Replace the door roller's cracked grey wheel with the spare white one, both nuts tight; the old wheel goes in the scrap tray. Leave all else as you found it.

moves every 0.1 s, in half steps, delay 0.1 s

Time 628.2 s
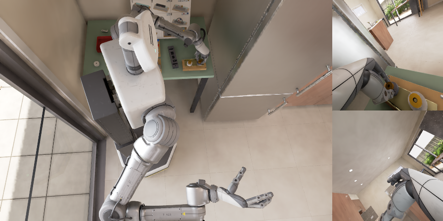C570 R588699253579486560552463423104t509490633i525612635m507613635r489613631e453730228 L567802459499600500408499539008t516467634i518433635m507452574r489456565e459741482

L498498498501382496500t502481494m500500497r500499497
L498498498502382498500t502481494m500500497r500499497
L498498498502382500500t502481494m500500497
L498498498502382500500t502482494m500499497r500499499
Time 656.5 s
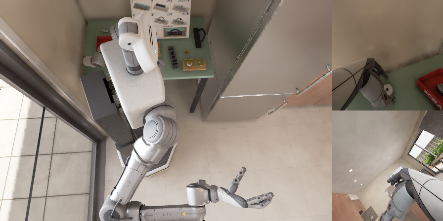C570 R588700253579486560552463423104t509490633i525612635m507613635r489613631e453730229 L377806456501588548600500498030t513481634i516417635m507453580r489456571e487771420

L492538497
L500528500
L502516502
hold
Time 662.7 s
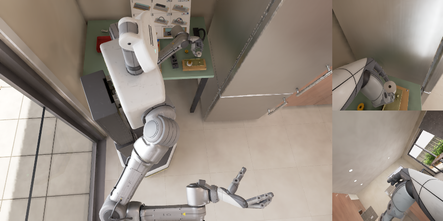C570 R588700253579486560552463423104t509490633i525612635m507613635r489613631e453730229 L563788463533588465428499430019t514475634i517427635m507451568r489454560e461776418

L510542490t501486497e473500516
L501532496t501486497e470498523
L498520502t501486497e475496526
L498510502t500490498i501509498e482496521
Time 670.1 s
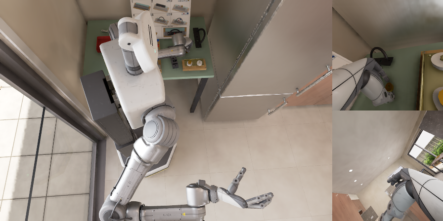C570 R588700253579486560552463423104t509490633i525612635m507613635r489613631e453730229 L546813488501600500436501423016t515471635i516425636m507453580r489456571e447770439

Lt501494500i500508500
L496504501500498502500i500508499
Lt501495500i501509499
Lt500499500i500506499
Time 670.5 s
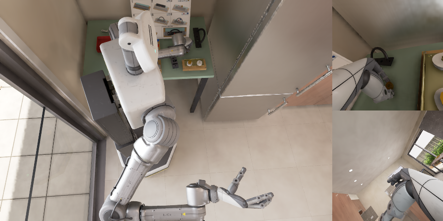C570 R588700253579486560552463423104t509490633i525612635m507613635r489613631e453730229 L546813488501600501436501423009t516467635i516430636m507453580r489456571e447770439

L496502499t501492497i502512497m500500499r500500499
L498484500t502484495i503519494m500500496r500500497
L500462498498498500500t502479493i504523492
L506440491500482500500t502479493m500500496r500500497
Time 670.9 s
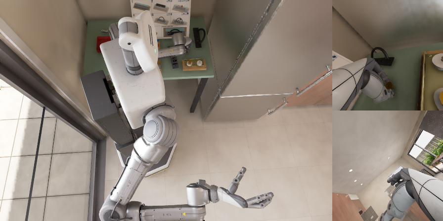C570 R588700253579486560552463423104t509490633i525612635m507613635r489613631e453730229 L545811488500600500436500423007t516466634i517432636m507453578r489456570e447770439

L511430482500464500500t502478493m500500497r500500497e551512478
L519434473500452500500t502478493m500500497r500500497e573514464
L524444466500446502500t502479493m500500497r500500497e586512460
L532462455500444502500t502479493m500500497r500499497e586504471
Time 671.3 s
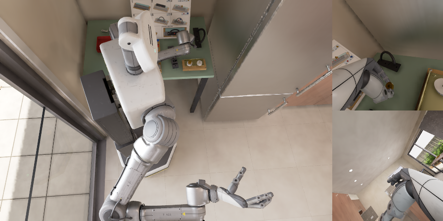C570 R588700253579486560552463423104t509490633i525612635m507613635r489613631e453730229 L548798484501600500459501409007t516466634i517432636m507453574r489456566e455772435

L538476446500442502500t502479493m500500497r500499497e588500471
L541488442500442502500t502479493m500500497r500499497e593498456
L543496439500444500500t502479493m500500497r500499497e598494442
L546500437500446500500t502479493m500499498e594488439
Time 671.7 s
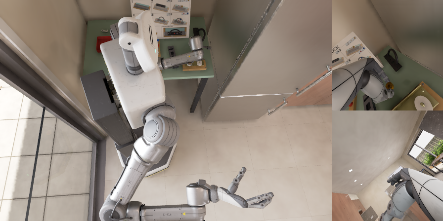C570 R588700253579487560552463423104t509490633i525612635m507613635r489613631e453730229 L556794473501600500499500400007t516466634i517432636m507453570r489455562e474773427

L543502439500448502500t502479493m500499498r500499499e589484445
L536506445500454502500t502479493m500499499r500499499e574482462
L528512458500462500500t502479493e554482483
L517518475500474500500t502479493i503520493e529488497
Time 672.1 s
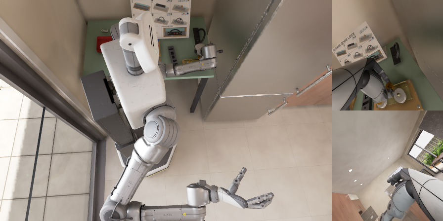C570 R588700253579487560552463423104t509490633i525612635m507613635r489613631e453730229 L565795461500600500534500406008t516466634i517432636m507452568r489454560e491770416

L506520489500488500500t502479493e511494504
L501514496t502479493
L498506500t502479493
L498502500498500500500t502479493
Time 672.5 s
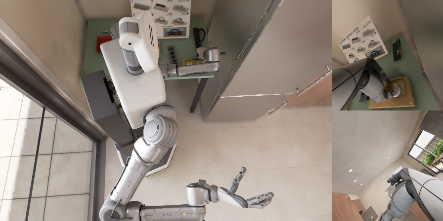C570 R588700253579486560552463423104t509490633i525612635m507613635r489613631e453730229 L567798458500600501542500409008t516466634i516432636m507452568r489454560e495768416

Lt502479493
L498498502t502479493
Lt502479493
Lt502479493
Lt502479493
L498502502t502479493
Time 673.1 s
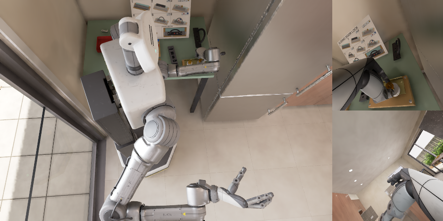C570 R588700253579487560552463423104t509490633i525612635m507613635r489613631e453730229 L567799458500600500542500409008t516466634i516432636m507452568r489454560e495768416

L496508501t502479493
L496512501t502479493
L496510501t502479493
L498508502t502479493
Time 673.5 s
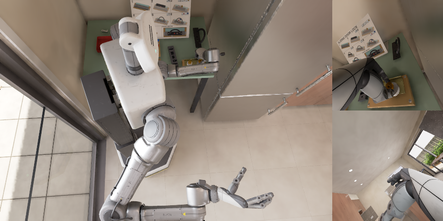C570 R588700253579487560552463423104t509490633i525612635m507613635r489613631e453730229 L567801458500600500542500409008t516466634i516432636m507452568r489454560e494768416

L498508502t502479493
L498506502t502479493
Lt502479493
Lt502479493
Lt502479493
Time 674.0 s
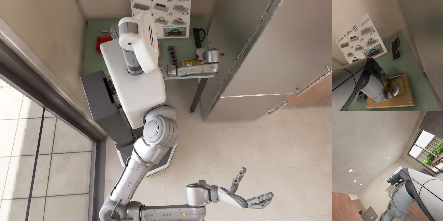C570 R588700253579486560552463423104t509490633i525612635m507613635r489613631e453730229 L567802459500600500542500409008t516466634i516432636m507452568r489454560e494769416

Lt502479493
L496502499500524500500t502479493
L498502502500568500500t502479493e430520538
L498502502500602500500t502479493
L495502503500616500500t502479493e386512596
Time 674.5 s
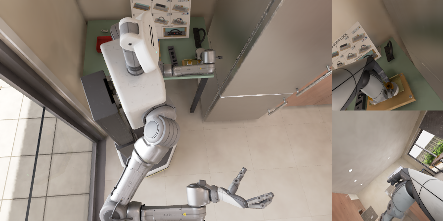C570 R588700253579486560552463423104t509490633i525612635m507613635r489613631e453730229 L567802459500600500512500401007t516466634i516432636m507452568r489454560e488770419

L497502504498618498500t502479493e386494614
L498502502498616500500t502479493
L498502502498616500500t502479493e409460622
L498502502498618498500t502479493
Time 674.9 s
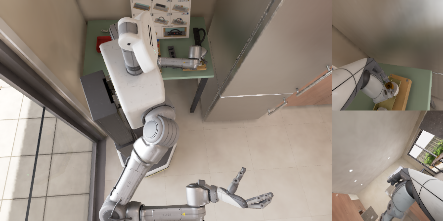C570 R588700253579486560552463423104t509490633i525612635m507613635r489613631e453730229 L567802458499600501435500424007t516466634i516432636m507452568r489454560e466770440

L498502502496618497500t502479493
L498502502496616499500t502479493
L500502500498618500500t502479493
L500502500498618500500t502479493
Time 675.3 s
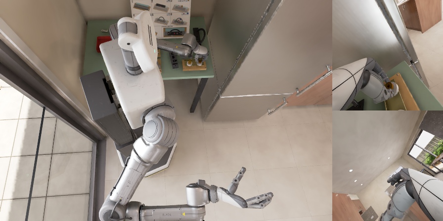C570 R588699253579486560552463423104t509490633i525612635m507613635r489613631e453730228 L567802458499600501400499499008t516466634i516433636m507452568r489454560e455755467

L498502502496616501500t502479493
L499502504496612501500t502479493e584386574
L499502504498610502500t502479493
L500500502498614502500t502479493
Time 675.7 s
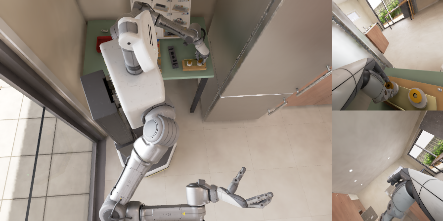C570 R588700253579486560552463423104t509490633i525612635m507613635r489613631e453730229 L567802459500600502431499572007t516466634i516433636m507452568r489454560e467728490

L500498500496596501500t502479493
L500498500496552501500t502479493
Lt502479493
Lt502479493
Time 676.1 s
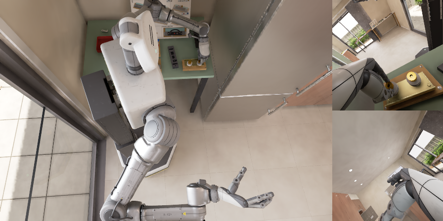C570 R588700253579487560552463423104t509490633i525612635m507613635r489613631e453730229 L567802459500600500477500597007t516466634i516432636m507452568r489454560e482723490

Lt502479493
Lt501488497i502511497
Lt500499500i500501500
Lt500501500i500499500
hold
L498500500500478500500t500500499i500499500
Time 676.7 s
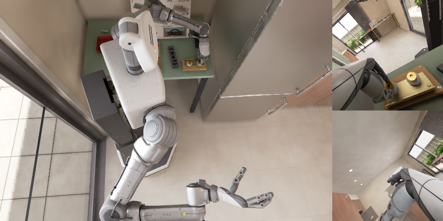C570 R588700253579487560552463423104t509490633i525612635m507613635r489613631e453730229 L567802459500600500477500597010t516468635i516431636m507452568r489454560e483723490

L498502502502434500500t500501500
L496500501502402500500t500504500i500496500
L494498497500392498500t499505500i500494499m500499504r500502505e399552484
L497498495499388496500m500501506e399594452
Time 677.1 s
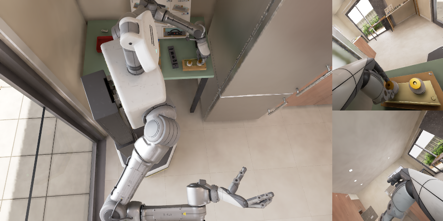C570 R588700253579487560552463423104t509490633i525612635m507613635r489613631e453730228 L567803459498600501441498581013t515469634i516429636m507452568r489454560e473724491

L499498496499386496500i500498500m499500506r500501506
L500498498501386496500i500501500m499500506r500501506e438628394
L500498500503382496500m499500506r500501506
L498500500502380498500m500501504
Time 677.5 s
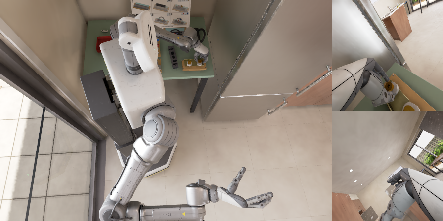C570 R588699253579487560552463423104t509490633i525612635m507613635r489613631e453730229 L567802458499600499401499514019t515473634i516424636m507452575r489456567e457745477

L496498499504382499500m500501503
L496500499504384501500
L498500500504384501500e576556369
L498500498502384502500e591534390
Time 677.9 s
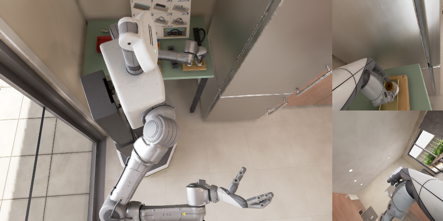C570 R588700253579487560552463423104t509490633i525612635m507613635r489613631e453730229 L567802459501600499431499428018t515473634i517425635m507453580r489457571e464770441

L498500498502382502500e602514408
L498500500504382503500
L498498500504384503500
L498498498502400502500
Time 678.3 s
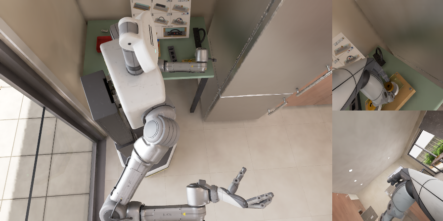C570 R588700253579487560552463423104t509490633i525612635m507613635r489613631e453730229 L567802459501600499497499400018t515473634i517425635m507453580r489457571e480771427

L497498495502444502500
hold
hold
hold
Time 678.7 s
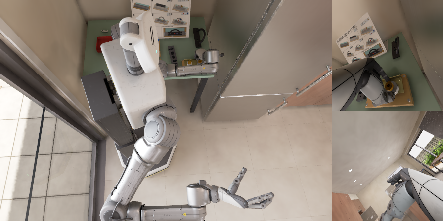C570 R589700253579487560552463423104t509490633i525612635m507613635r489613631e453730229 L567802458501600500542500409018t515473634i517425635m507453580r489457571e493769418

hold
L500500500t500499500
Lt501496500i500504500
L500500502i500505500
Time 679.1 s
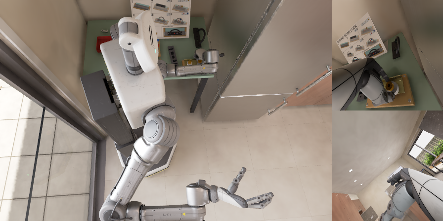C570 R588700253579487560552463423104t509490633i525612635m507613635r489613631e453730229 L567802458500600500542500409018t515473634i517425635m507453580r489457571e493769418

Lt501496500i500505500
Lt501496500i500505500
Li500505500
Lt500501500i500502500
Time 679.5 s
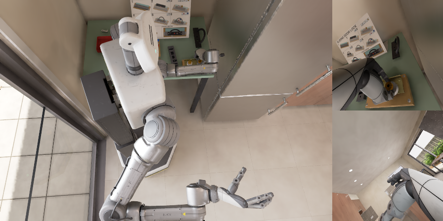C570 R588700253579486560552463423104t509490633i525612635m507613635r489613631e453730229 L567802459500600500542500409010t515468634i517430636m507453580r489457571e493769418

L498500500500510500500t500493498i501508497m500500499r500500499
L498500502500548500500t501485496i502515495m500500497r500500497
L498500502500588500500t501487496i502514495
L496498501500610500500t500491498i501511497m500500496r500500497
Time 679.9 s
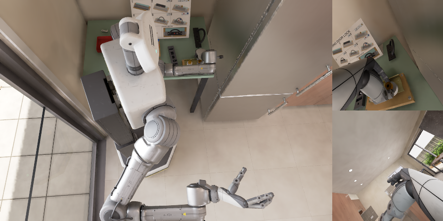C570 R588700253579486560552463423104t509490633i525612635m507613635r489613631e453730229 L567803459500600500510500401008t516467634i517432635m507453577r489457568e485771423

L496498501498614500500t501489497i502512497m500500497r500500497e391504590
L498498502498616498500t501486496i503514496m500500497r500500497
L498498502498616498500t501484495i503516495m500500497r500500497
L498498502498616498500t501482494i502517494m500500497r500499497e417450627
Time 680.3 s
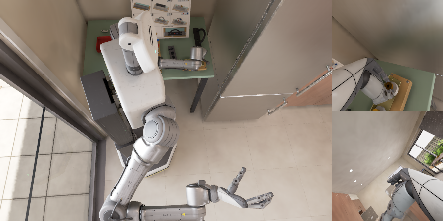C570 R588700253579486560552463423104t509490633i525612635m507613635r489613631e453730228 L567803458499600501434500425008t516467634i518433635m507453574r489457565e464769442

L498498502498618500500t501482494i502517494m500500497r500499497
L498498502498618500500t501482494m500500497r500499497
L500498502496616499500t501482494m500500497r500499498
L500498502496616499500t501482494m500499497
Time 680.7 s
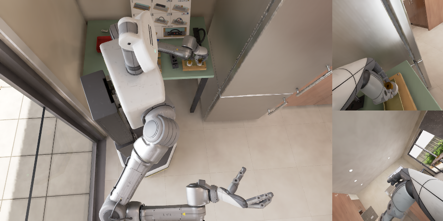C570 R588700253579486560552463423104t509490633i525612635m507613635r489613631e453730228 L567803458499600502401499490008t516467634i517433635m507453570r489455562e456757464

L500498502496614499500t501482494r500498499
L499498504496612501500t501482494m500499499e575372590
L499498506496610501500t501482494
L501498504498612502500t501482494
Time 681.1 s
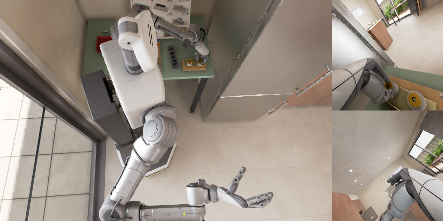C570 R588699253579486560552463423104t509490633i525612635m507613635r489613631e453730229 L567803458500600502424499566008t516467633i517433635m507452568r489453560e464731488

L502496502498610502500t501483495
L502496500496574501500t501484495
L502496500496532501500t501484495
Lt501483495
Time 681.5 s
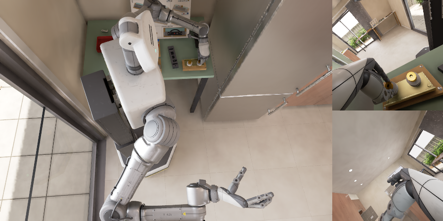C570 R588700253579487560552463423104t509490633i525612635m507613635r489613631e453730229 L567803459500600500478500597008t516466633i517433635m507452568r489453560e483723489

Lt501483495
Lt501486496i502514495
Lt500495499i501505499
Lt500501500i500499500
L500498500502498500500
